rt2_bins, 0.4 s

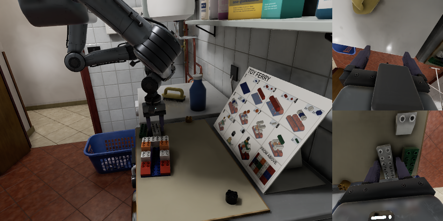R 270 -61 30, -1 0 -100, -100 0 1, 45. L 294 260 137, 0 0 -100, 0 -100 0, 94. Base. Camera 205 -878 474, 13 91 -40, 98 -17 -7

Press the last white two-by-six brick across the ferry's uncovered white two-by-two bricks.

0 128 128 127 128 128 128 241 128 128 128 128 128 128 0 128 128 128
